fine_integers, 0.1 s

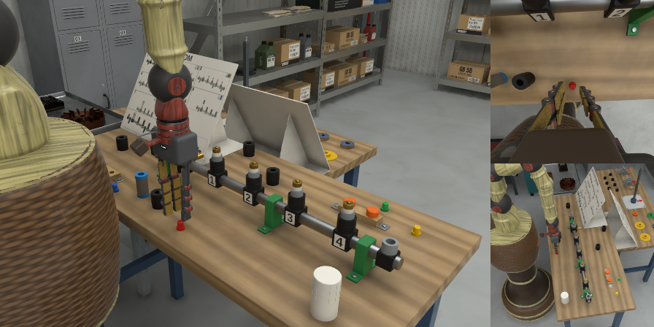R 332 -33 53, 0 0 -100, 21 -98 0, 32. Base. Camera -4 -799 558, 50 75 -43, 83 -55 0
33246,-3280,5344,31232,3391,-53,3243,0,0,0

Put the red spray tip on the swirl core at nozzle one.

33272,-3308,5128,31229,3393,-45,3244,3,-9,-1
